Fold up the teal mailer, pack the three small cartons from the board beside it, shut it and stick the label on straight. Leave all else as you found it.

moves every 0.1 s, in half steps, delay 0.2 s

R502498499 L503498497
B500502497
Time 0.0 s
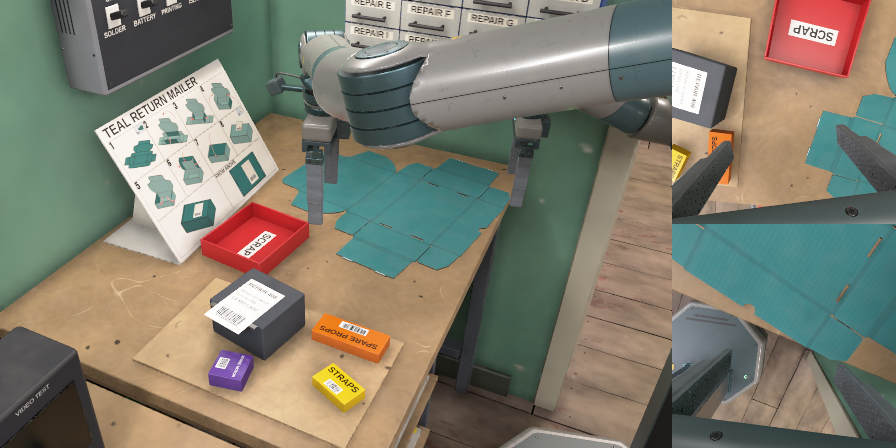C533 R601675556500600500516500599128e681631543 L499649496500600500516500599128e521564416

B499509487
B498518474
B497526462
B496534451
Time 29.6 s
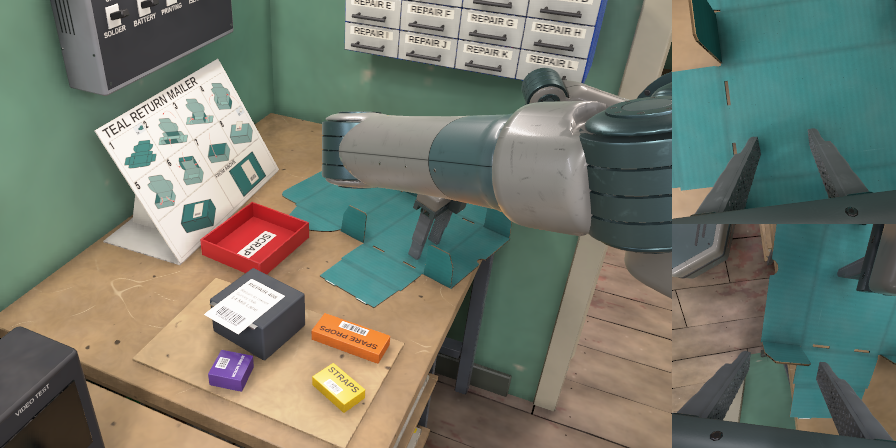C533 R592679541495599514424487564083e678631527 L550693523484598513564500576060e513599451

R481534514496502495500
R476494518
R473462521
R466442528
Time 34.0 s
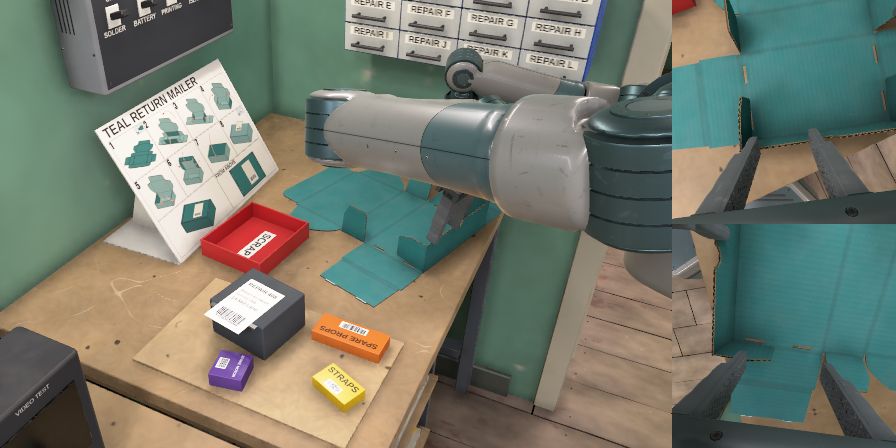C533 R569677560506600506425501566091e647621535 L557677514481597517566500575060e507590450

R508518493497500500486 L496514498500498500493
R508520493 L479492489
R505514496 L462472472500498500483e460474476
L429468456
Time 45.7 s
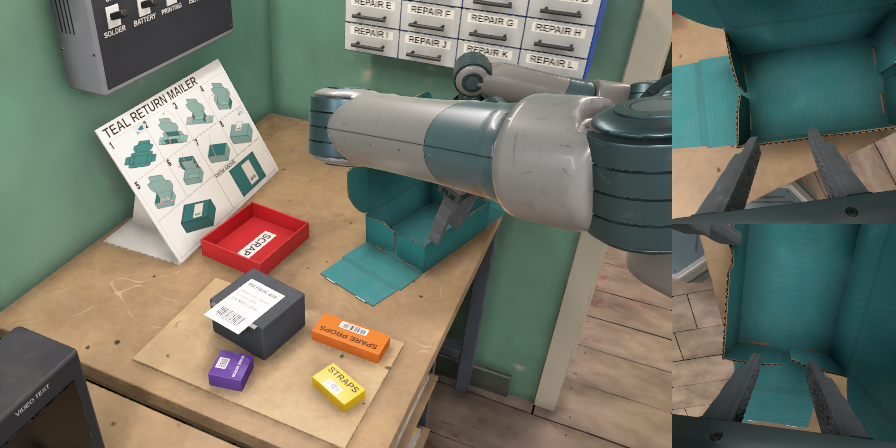C533 R572678557505600506425500567056e651620537 L558677515480596518567500575060e508590451

L478490490499500498494
L456470477500500500482
L423468461
R502520499 L404476448501500502487e421470437
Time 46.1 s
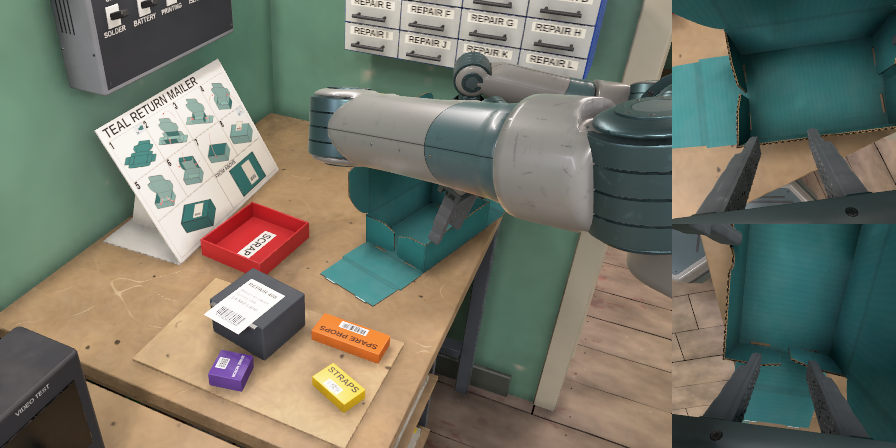C533 R572678558505600505425500567056e650620537 L555676513480596517567500575042e506589449

L392492438e416474425
L387502434501502502488
L385504433
L385506433501500502491
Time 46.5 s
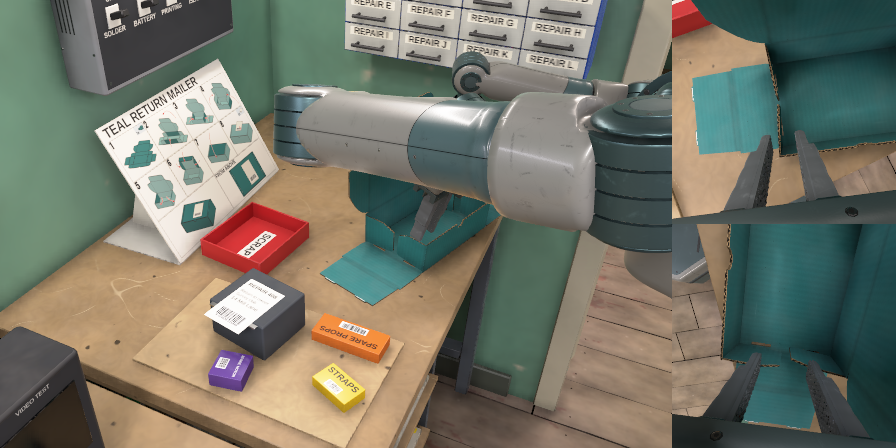C533 R572678558505600505425501566056e651620537 L541673506480596518567500575017e492585438

L385506433500500503500e431488403
L388512436500500503495e440488407
L396532442500502503500e452498415
L408556450e466514428
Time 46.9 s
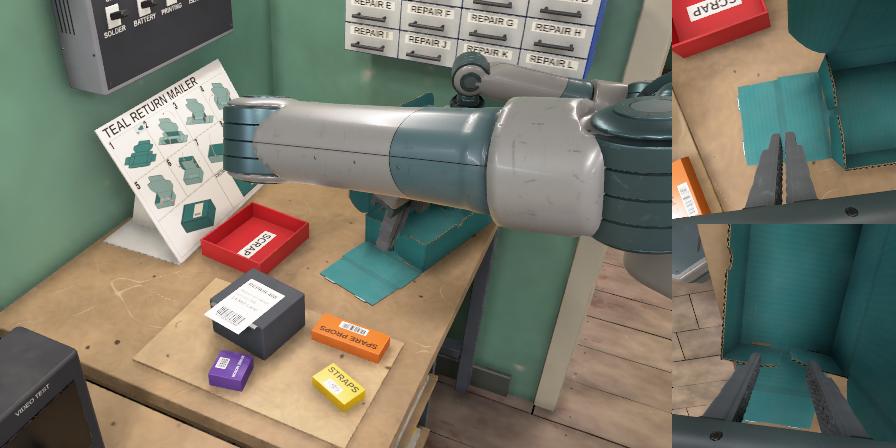C533 R572678558505600505425501566056e651620537 L523674496479596519567500574000e480583422

L429568464
L452564476
L474542488
hold
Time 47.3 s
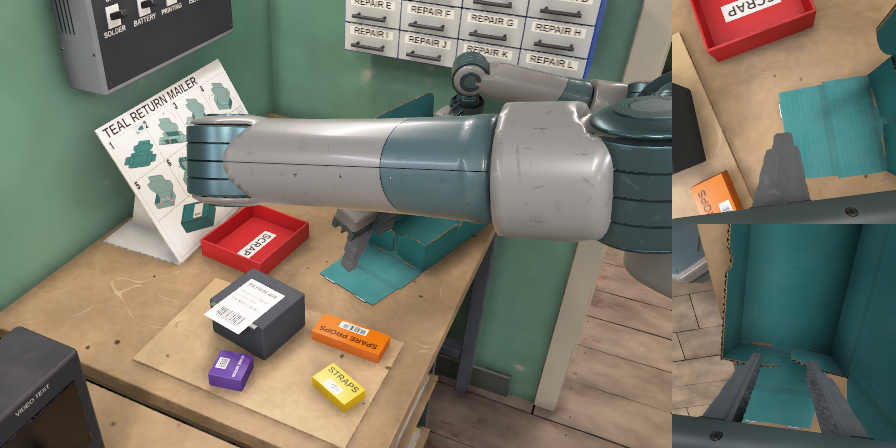C533 R572678558505600505425501567056e651620537 L508682488478596520568500574000e476586412

hold
L500502500
hold
hold
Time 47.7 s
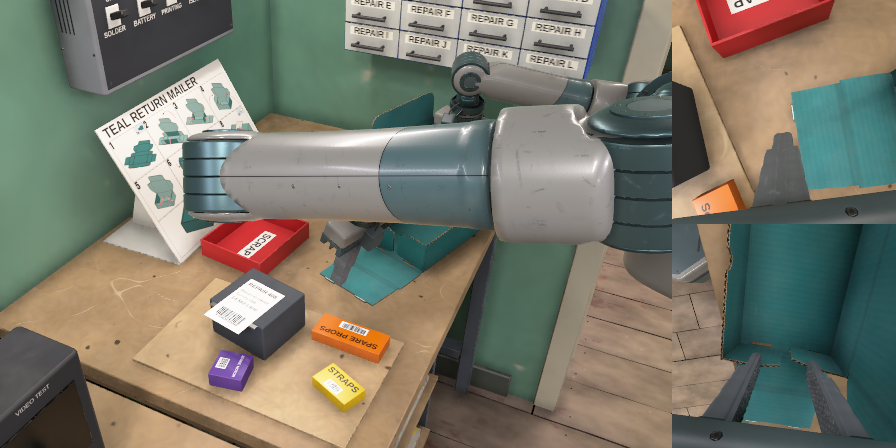C533 R572678558505600505425501567056e651620537 L506686487478596520568500574000e475587411

hold
hold
L500502503
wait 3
L500522500500498500500
L502540499500496500500
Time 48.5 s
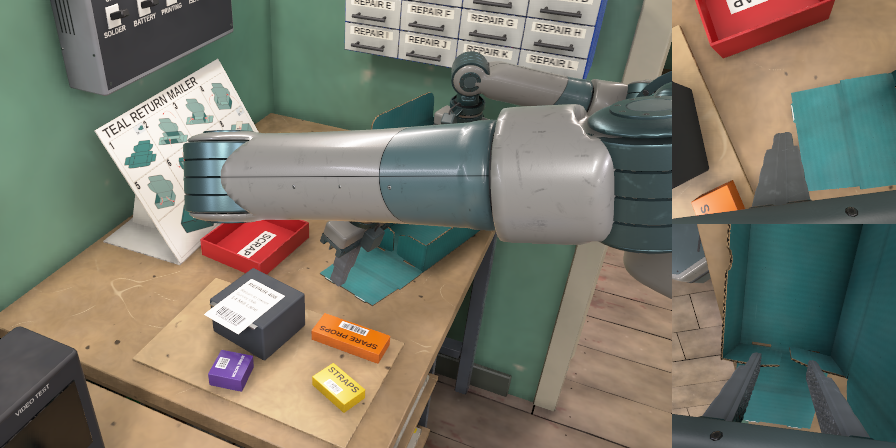C533 R572678558505600505425501567056e651620537 L506687487478596520568500574000e476588411

L504548502
L507538505
L508522509
L508510509
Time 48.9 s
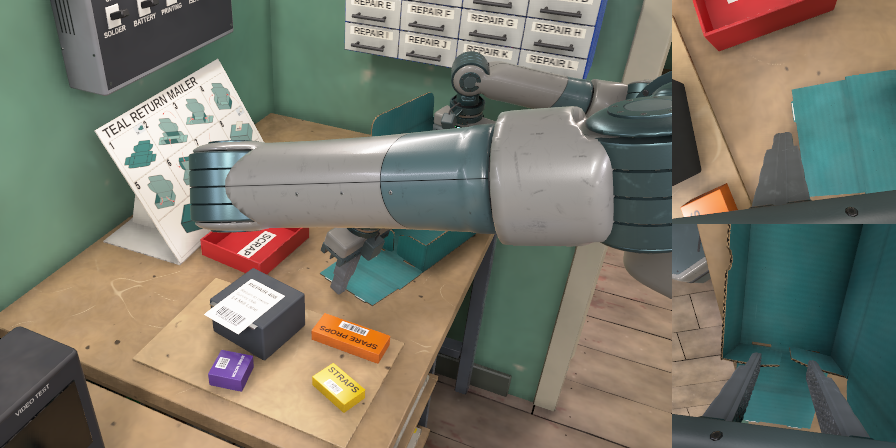C533 R572678558505600505425501567056e651620537 L507693487478596519566500575000e477592412

L509504511
L512502514502500499500
L512490514e502492511
L509474511e497480508
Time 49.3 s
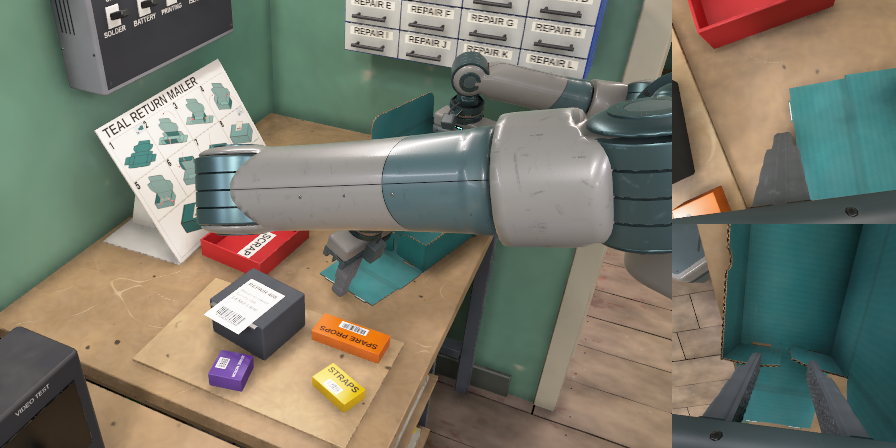C533 R572678558506600505425501567056e650620537 L508693488478596519566501575000e478593413

L511456512
L515444517
L520442523
L525446529
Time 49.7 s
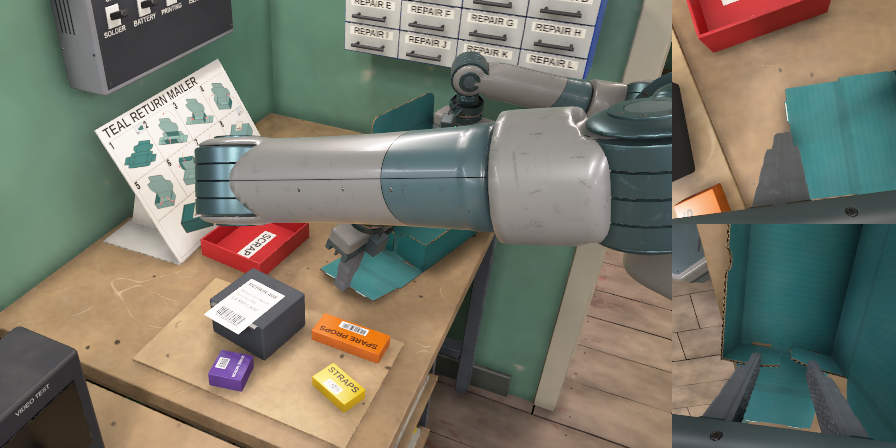C533 R572678558506600505426501567056e650620537 L508688489477596519566501575000e478589415

L532452536506500495500
L534462539512500489500
L531490539521500482500
L528518534530500474500e486534451
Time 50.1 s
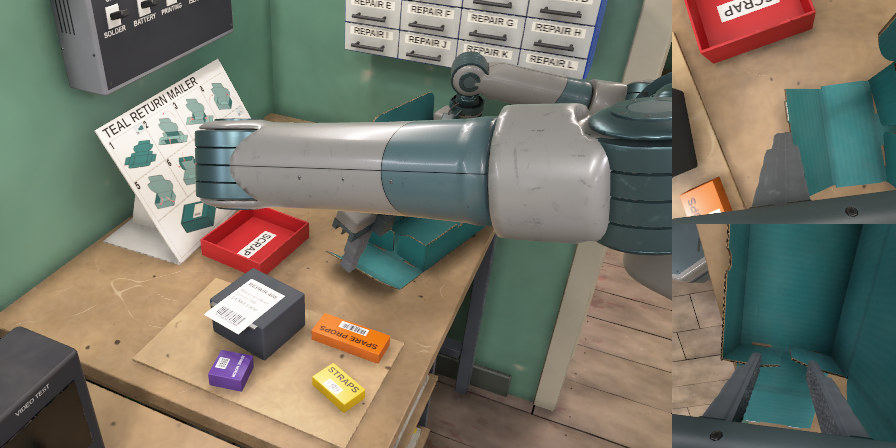C533 R572678558506600505426501567056e650620537 L512680493479596520566499575000e478586417

L524542527535500470500e485552431
L521540524533500474500e489550435
L524504524518500487500
L528464532500502503500
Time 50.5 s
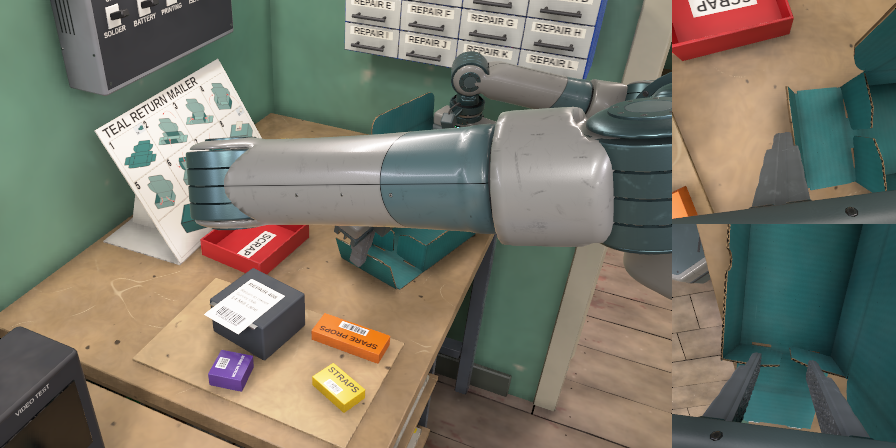C533 R572678558506600505425501567056e650620537 L516684498493593535564477573000e476592409

L538434544485502513500
L544428550480502517500
L536444541485500513500
L521468524
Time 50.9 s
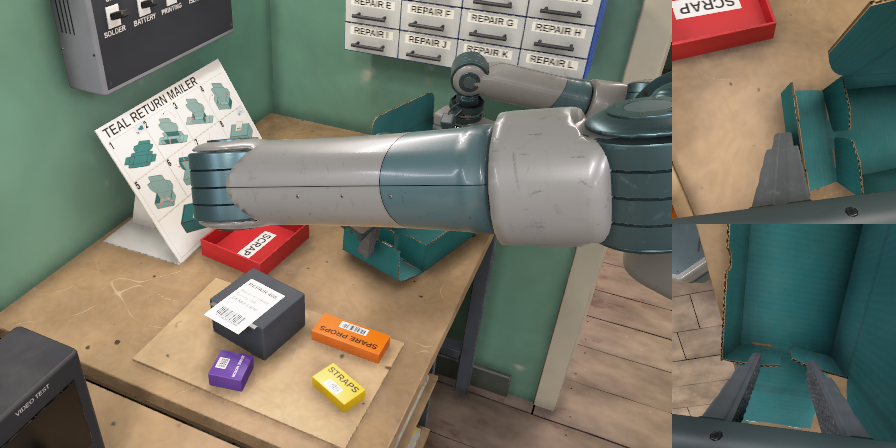C533 R572678558506600505426501567056e650620537 L521677504490594533565481573000e479588417

hold
hold
hold
hold
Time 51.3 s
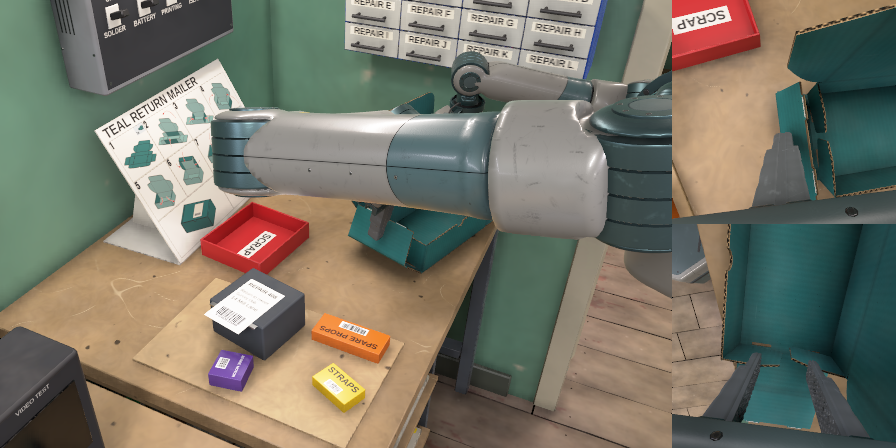C533 R572678558505600505425501567056e650620537 L523673506487595529566486574000e481586423

hold
L514486522498502501518e512486526
L528476542498502501522e524482546
L542478557503502497500e529490549
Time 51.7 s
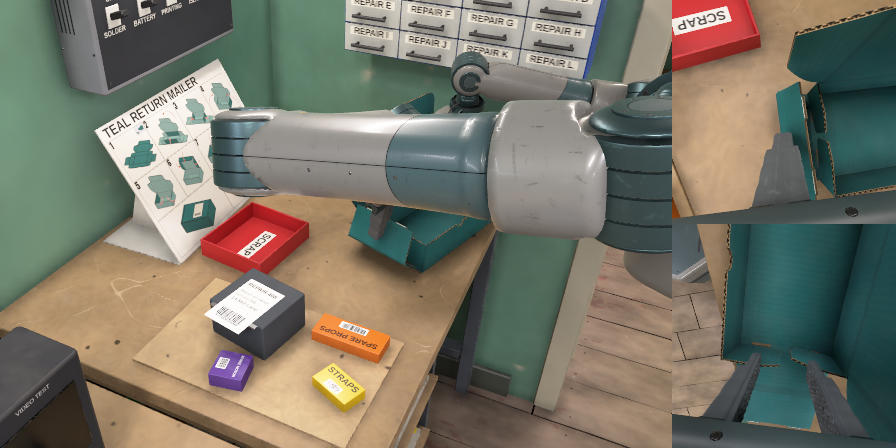C533 R572678558506600505425501567056e650620537 L524673507487595529566486574007e482585424

L544494560509500492520e525512531
L537512545515500487500e511528504
L521524527520500483509
L511532512521500482500
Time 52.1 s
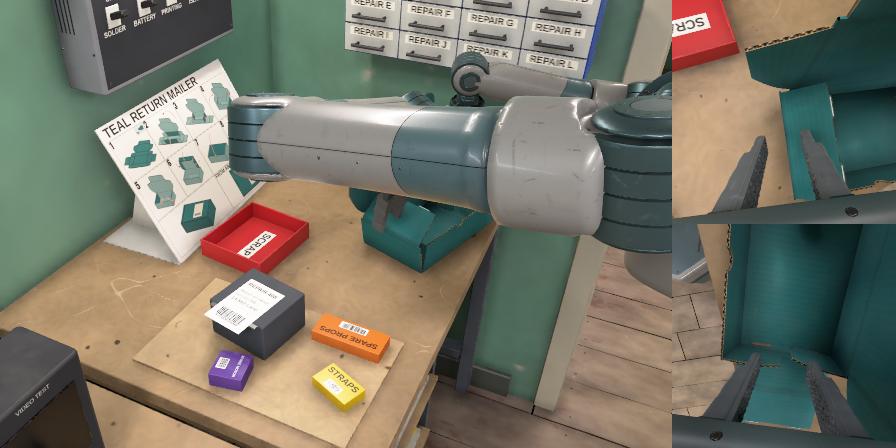C533 R572678558505600504425501566056e650620537 L531671516491594534566480573051e486585430

L508532509521500482504
L513528515515500487500
L518522521508500493484
L515514517497500503500
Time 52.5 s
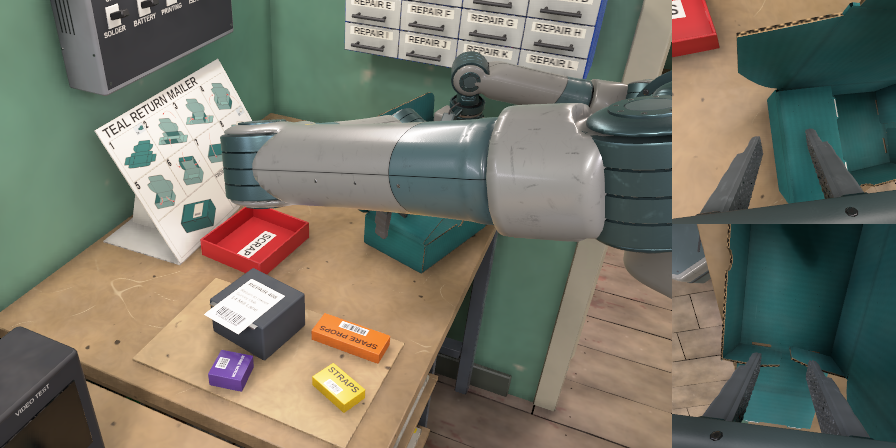C533 R572678558506600505425501567056e651619537 L532675518499590543563467570054e484592423

L508510503489500512471
L506516489484498524500e531486553
L514526480482496534468
L523538472484496543500
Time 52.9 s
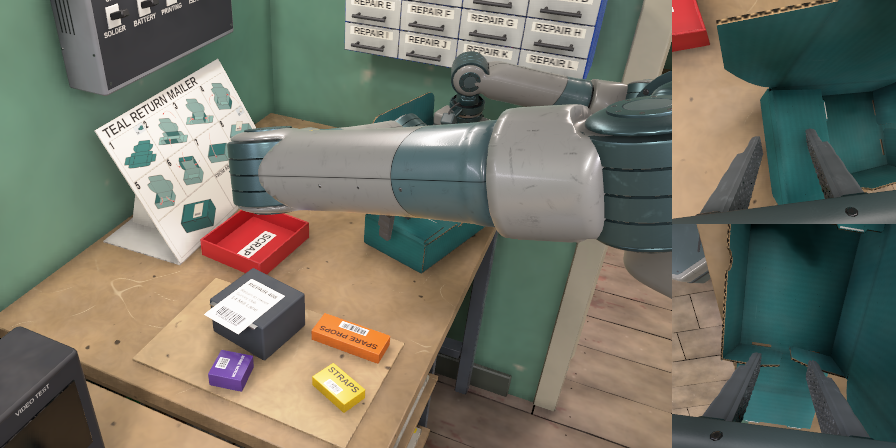C533 R572678558505600505425501567056e650620537 L534677519495591540564472571055e487593428

L530544471488496547500
L532548469493498543500
L527544471496498538497
L516530476497498527500
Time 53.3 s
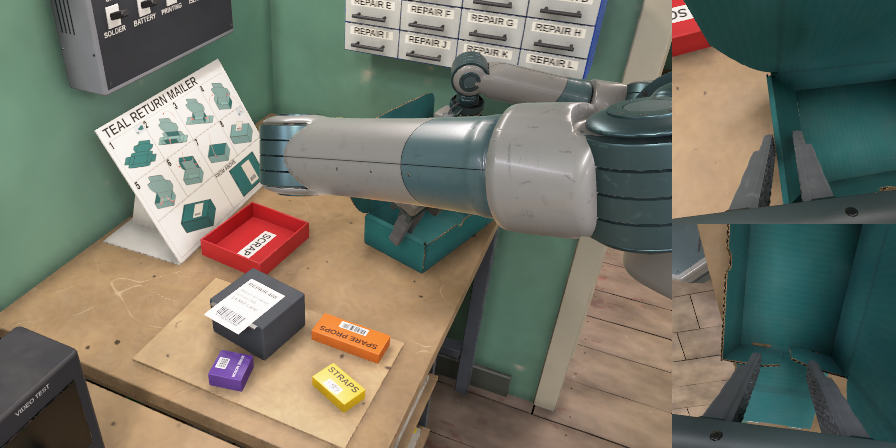C533 R572678558505600504425501566056e650620537 L538683515473590534567492574023e497595439

L505516482496498517492
L495504488495500510500
L496500490
L496498490495500504500
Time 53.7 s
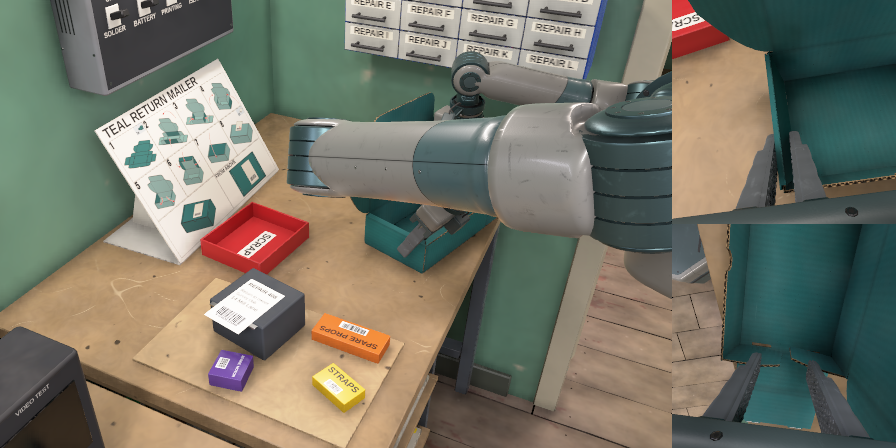C533 R572678558505600504425501566056e650620537 L540686513462586533567501574015e502598443

L496498490496500501496
L498498491496500501490
hold
L499500493494500502497
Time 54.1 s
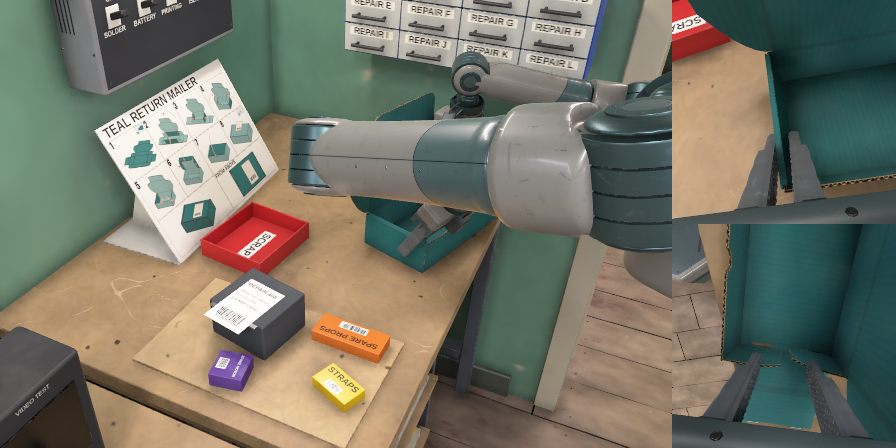C533 R572678558505600504425501566056e651620537 L539686512462586533567501574009e502598442

hold
hold
hold
hold
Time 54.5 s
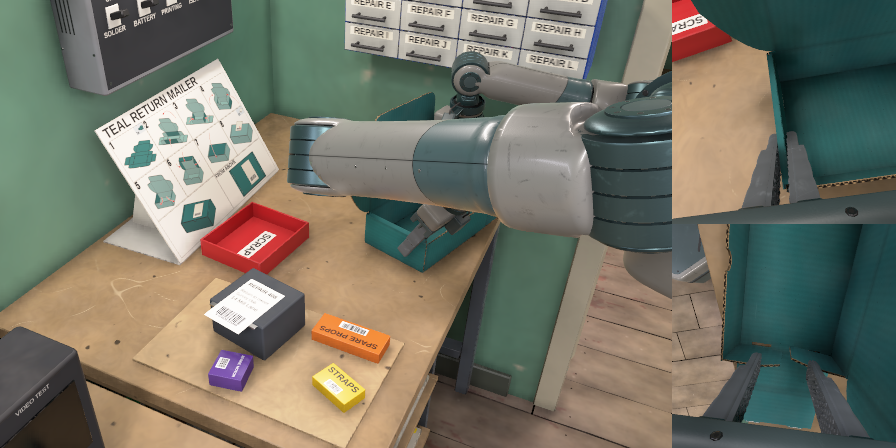C533 R572678558505600504425501566056e651620537 L539686512461586533567502574009e502598443

hold
hold
hold
hold
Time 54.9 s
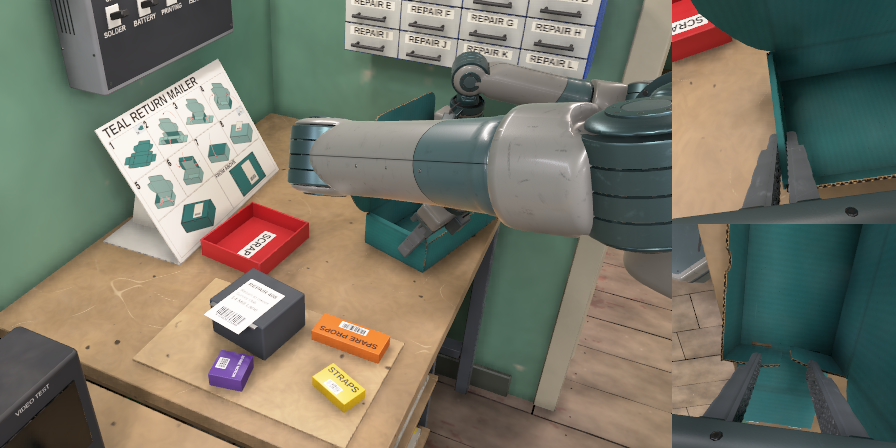C533 R572678558505600504425501566056e651620537 L539686512461586532567502574009e502598443

hold
R503490495
R499462487497504500495e499476514 L495500491497500500500
R472456458494522508500e490472516 L480500475e484490488
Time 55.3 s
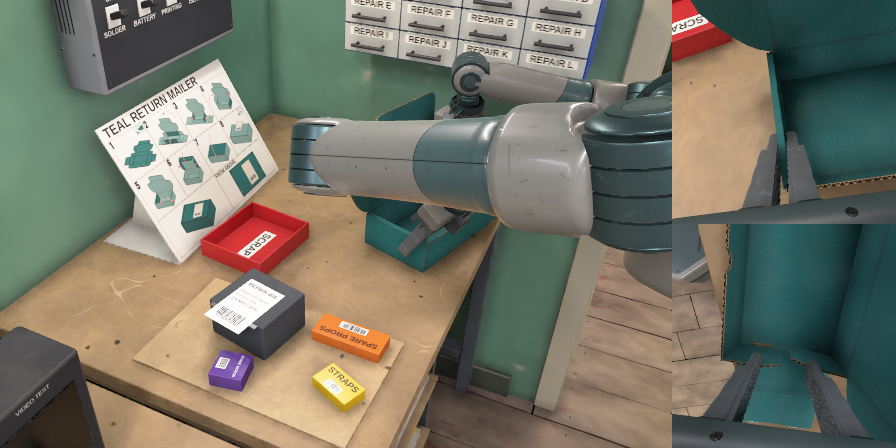C533 R572678558506600504425502566058e651620537 L539686512461586532567502574009e502598443

R436460423487542519492e476488503 L462498454497498500500e465488472
R409478393481556524500 L449498439e456490459
R394488383476564527493 L441500432496496501500e449488451
R390492384473566527500 L441500432e452492449
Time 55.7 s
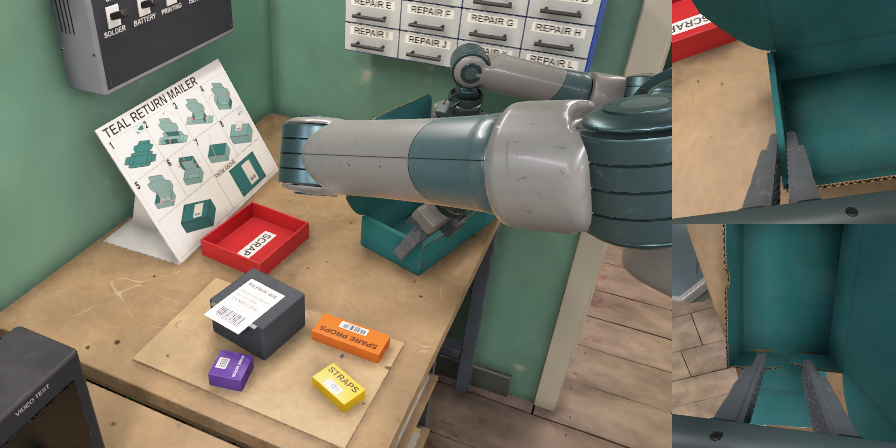C533 R562672546496600497442500581038e649618538 L534686506461586532567502575009e497596438

R390494386471566525493 L441500432498496501500e453490446
R388496388469566522500 L442502431498496501500e453490443
R385498390466566522493 L441500432
R381500394462564520500 L441500432496496501500
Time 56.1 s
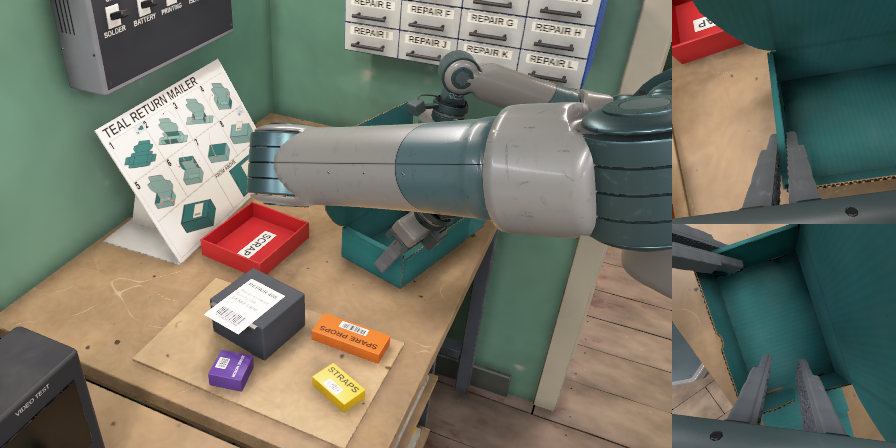C533 R544671528480597486475509596024e640627530 L524686495461586532565502576009e489595429

R378500397461564519493 L441500432496494501500
R378500397458562516500 L441500432e460486439
R379500399455560513493 L442500434e463484439
R379504399452558512500 L450500443497496503500e469484450
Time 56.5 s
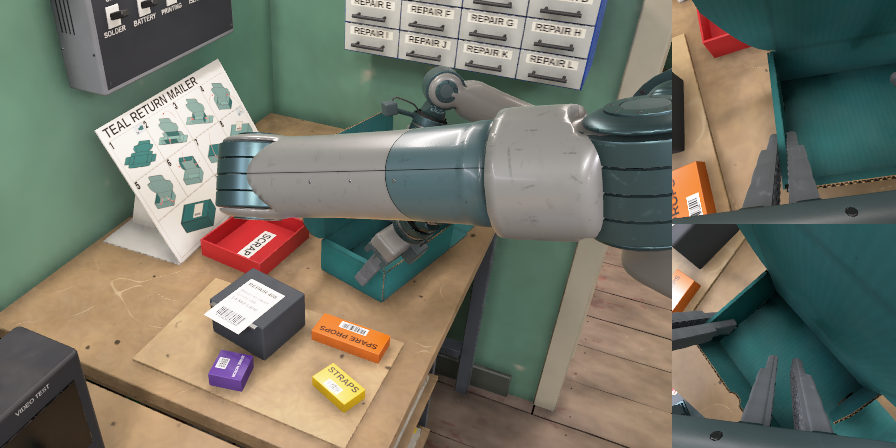C533 R526672514465591476504527596017e630636518 L516686486460586531564502577009e481593418

R385516399450556512497 L462500454e477488462
R403548407448556511500 L478500472
R424578420448552508495 L488500484
R453592443454544506500
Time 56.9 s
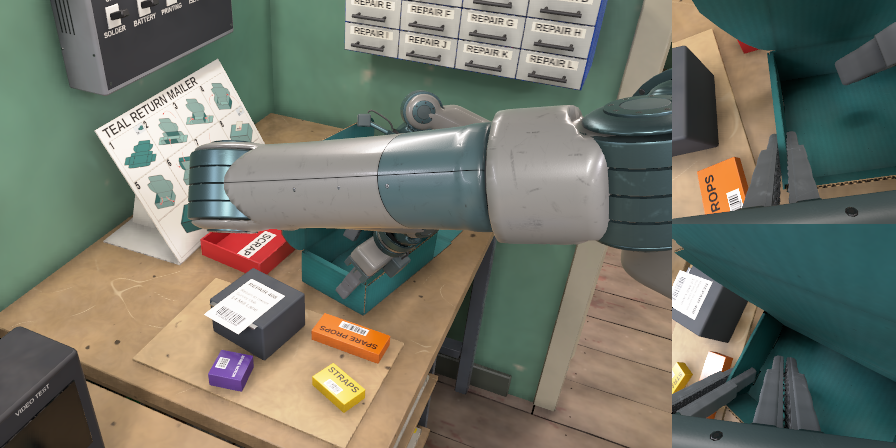C533 R507674498451580466530553579003e620644503 L508686478460586530563502578009e476591410

R474586467463534506500
R491558484477522504500 L502508499
R499532496 L502514499
L502514499
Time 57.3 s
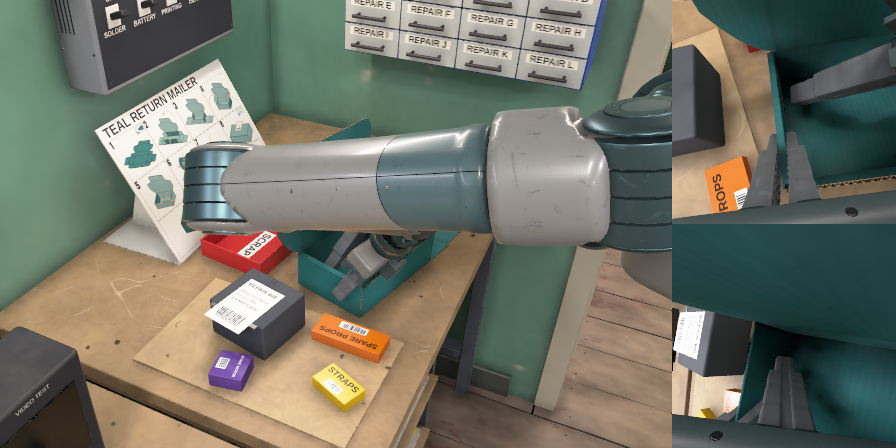C533 R500688491441570460544569557000e620651490 L508686478460586530563502578009e476591410

hold
hold
hold
hold
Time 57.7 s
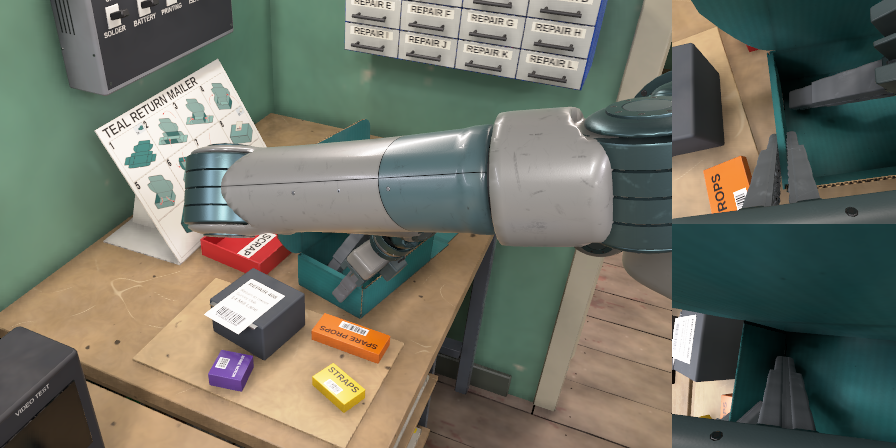C533 R500689491440569460544570556000e621651489 L508687478460586531563502578009e476592409

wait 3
R501496502
hold
hold
R503498500
hold
hold
R499504490
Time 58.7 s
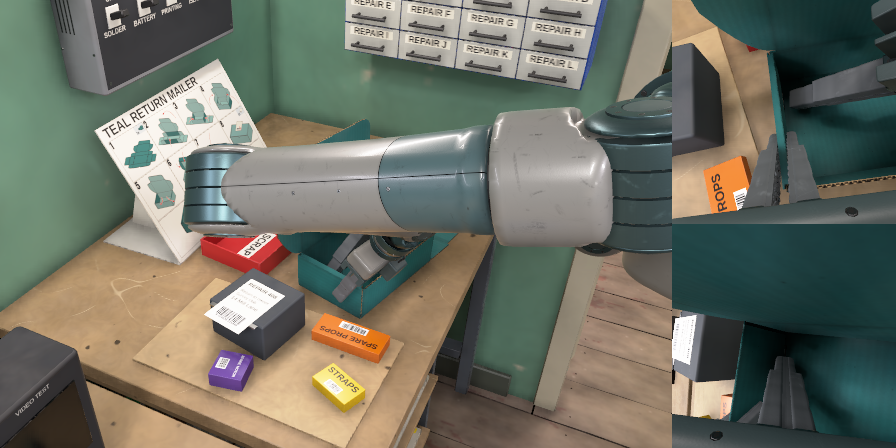C533 R500689491440569460544570556000e621651489 L508687478460586531563502578009e476592409

R494506481
R493510480
R494510487
R499516493
R499522493
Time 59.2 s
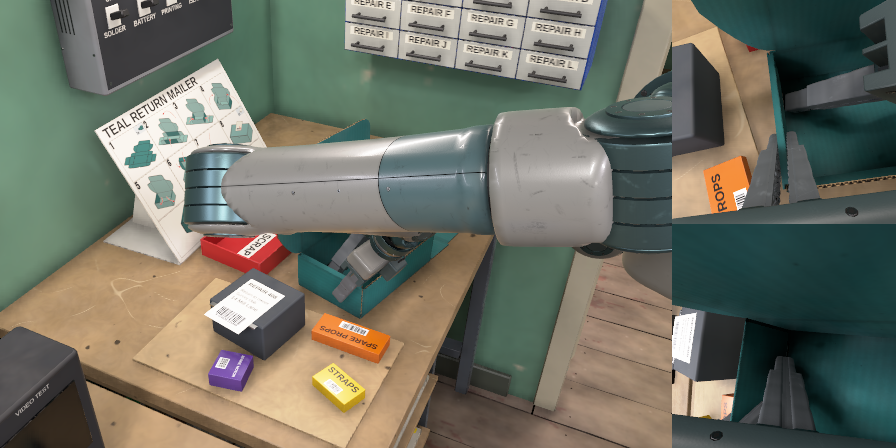C533 R499690489440569461544570556000e620652488 L508687478460586531563502578009e476592409

R498522491
hold
hold
L502510499496500501513
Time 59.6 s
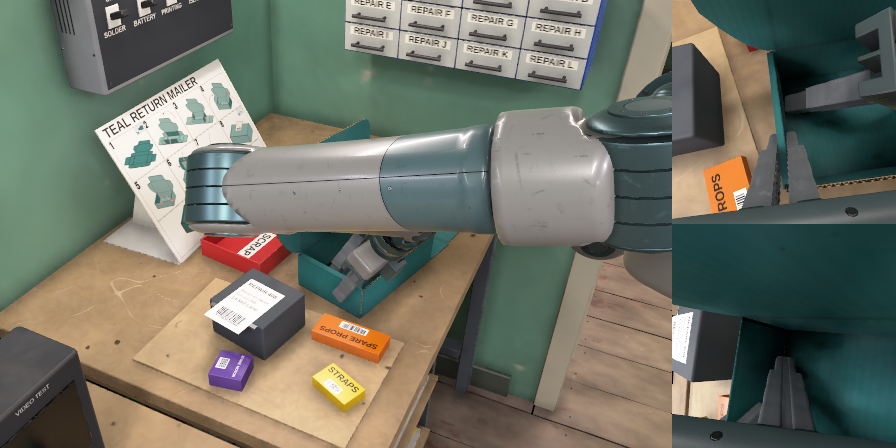C533 R500692489439569461544571555000e621652488 L508687478460586530563502578009e476592409

L500504497
L497490497498498501512
L500444494502498499500
L503410492505500496500e478444484
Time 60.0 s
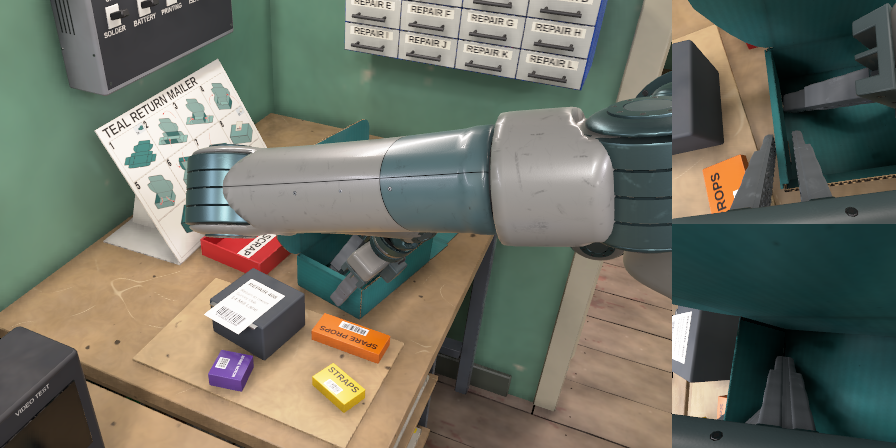C533 R499692488439569460544571555000e620652487 L508688478460587529563503578026e476592409

L505400493
L505414496503500497490
L503448497
L503480500500500500476
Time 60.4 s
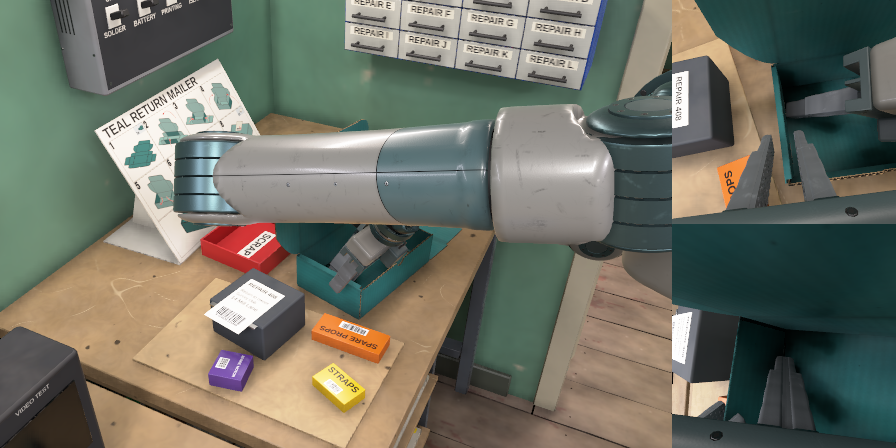C533 R499692488439569460544571555000e620652487 L508675477461587531563500578026e473583407

L503504503
L503518503
L501530502
L503536500e507522505
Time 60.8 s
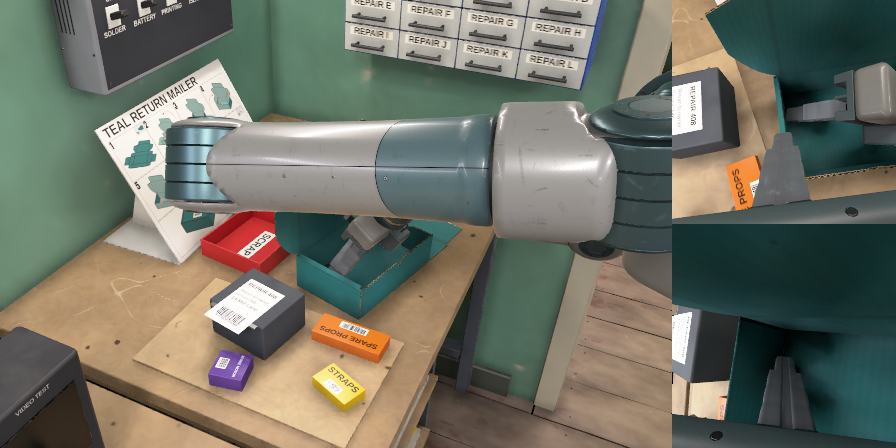C533 R499692488439569460544571555000e620652487 L508672477461587531563500578000e473583407

L502538499e507520505
L502538499
R502510496499500498500 L500540497
hold
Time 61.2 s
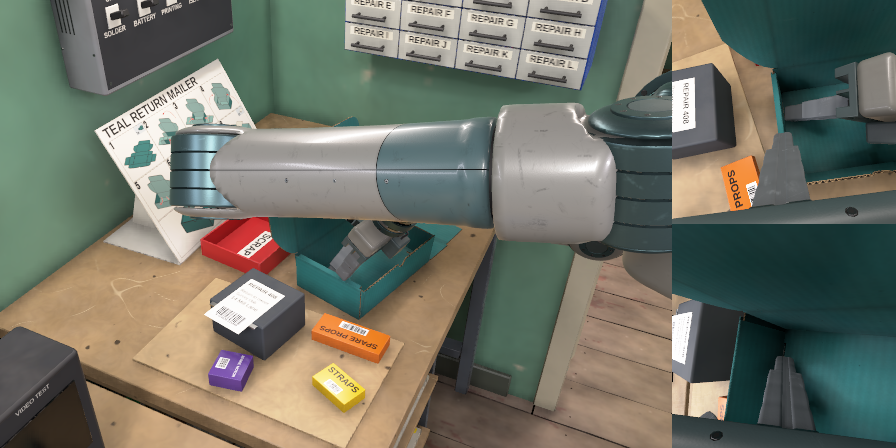C533 R499692488439569461544571556000e620652487 L508674477460586532563500578000e473584408

R498502491
R495496488 L500538497
hold
R496496490 L500538497
